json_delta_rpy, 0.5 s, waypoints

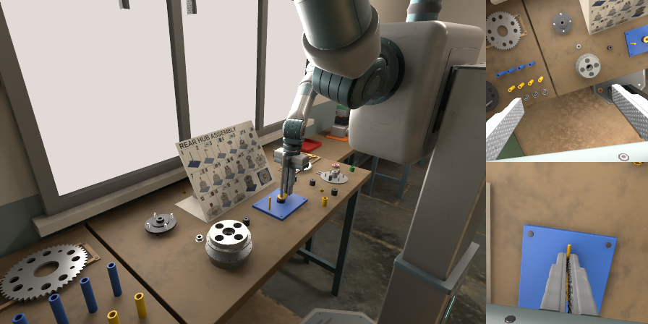R 398 5 38, 1 1 -100, -99 -16 -1, 4. L 353 491 649, 0 0 -100, 0 -100 0, 128. Base. Camera -228 752 579, 71 -58 -40, -63 -78 1

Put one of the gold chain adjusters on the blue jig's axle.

{"right": {"position": {"x": -1.1, "y": -1.3, "z": -2.0}, "rotation": {"roll": -0.3, "pitch": -0.3, "yaw": 0.1}, "grip": 0.13}, "left": {"position": {"x": 0.3, "y": -0.3, "z": 0.0}, "rotation": {"roll": 0.1, "pitch": -0.1, "yaw": 0.0}}}
